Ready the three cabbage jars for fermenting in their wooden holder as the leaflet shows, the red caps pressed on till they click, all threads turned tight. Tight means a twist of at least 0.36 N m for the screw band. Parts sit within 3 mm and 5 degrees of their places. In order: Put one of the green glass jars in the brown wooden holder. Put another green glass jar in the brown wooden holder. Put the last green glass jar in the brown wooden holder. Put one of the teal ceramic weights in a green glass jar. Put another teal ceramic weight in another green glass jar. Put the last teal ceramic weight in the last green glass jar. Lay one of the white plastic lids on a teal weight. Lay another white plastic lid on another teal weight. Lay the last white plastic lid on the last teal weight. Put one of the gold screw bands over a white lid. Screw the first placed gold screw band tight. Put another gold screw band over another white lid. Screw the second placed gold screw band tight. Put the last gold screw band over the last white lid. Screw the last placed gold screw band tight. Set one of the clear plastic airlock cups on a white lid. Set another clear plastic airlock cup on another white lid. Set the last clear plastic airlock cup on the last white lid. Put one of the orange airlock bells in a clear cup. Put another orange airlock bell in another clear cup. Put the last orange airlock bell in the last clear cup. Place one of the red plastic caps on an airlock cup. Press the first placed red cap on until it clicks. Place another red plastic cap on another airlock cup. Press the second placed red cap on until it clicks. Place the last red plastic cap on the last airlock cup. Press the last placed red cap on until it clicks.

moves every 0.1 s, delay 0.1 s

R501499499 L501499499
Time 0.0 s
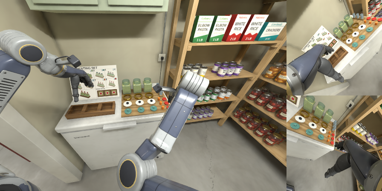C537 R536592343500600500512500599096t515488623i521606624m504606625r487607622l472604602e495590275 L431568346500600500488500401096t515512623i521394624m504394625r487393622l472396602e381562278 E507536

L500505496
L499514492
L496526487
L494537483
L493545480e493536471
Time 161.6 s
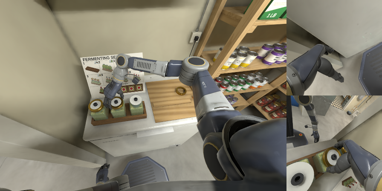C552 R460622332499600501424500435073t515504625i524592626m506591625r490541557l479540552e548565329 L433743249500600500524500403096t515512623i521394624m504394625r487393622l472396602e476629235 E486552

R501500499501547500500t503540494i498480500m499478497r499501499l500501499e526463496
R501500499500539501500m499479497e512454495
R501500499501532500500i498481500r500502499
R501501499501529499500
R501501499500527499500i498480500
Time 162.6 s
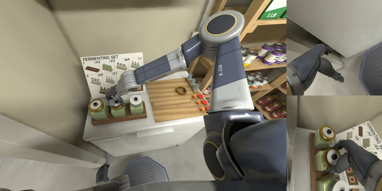C552 R461622331501600502414500550073t515504625i524592626m505592625r490543556l478541551e552532323 L433742249500600500524500403096t515512623i521394624m504394625r487393622l472396602e476629235 E486552

R500500498500547499500
R500501498501551499500e456510501
R499500498501552499500e451508497
R500500499500553499500t502539494i498481500m500479497e450510494
R500500499500553499500
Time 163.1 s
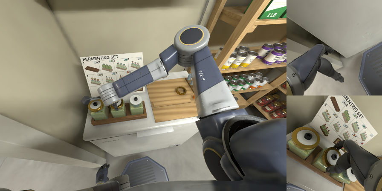C552 R460622331502600500485500599073t516503625i524591626m506591625r490543556l478541551e535540326 L433742249500600500524500403096t515512623i521394624m504394625r487393622l472396602e476629235 E486552

R500500499500552499500t502538495m500480497e454512488
R500500499500552499500
R500500499500553499500e466518488
R500500499499551499500e470514487
R500500499499545499500e475509487
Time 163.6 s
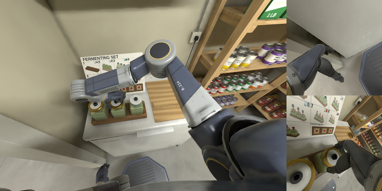C552 R460623332501600499574500567073t514503625i524591626m506591625r490543556l478541551e514547320 L433742249500600500524500403096t515512623i521394624m504394625r487393622l472396602e476629235 E486552

R500500499499539500500
R500500498499533500500e485508492
R501500498499528500500t505537495i498482500e489503493
R501500498500522500500t508537495
R501499497499516500500t512537495m498478497
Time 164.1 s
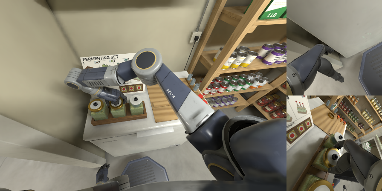C552 R460623332500600499600500510072t508504624i525591626m508592625r490543556l478541551e504551315 L433742249500600500524500403096t515512623i521394624m504394625r487393622l472396602e476629235 E486552

R501499496499509500500t515537496
Rt517535496m497478497
Rt516535496i495484499m497479497
Rt517534496
Rt511523499i497490500m497486499
Rt501505500i499498500m499497500
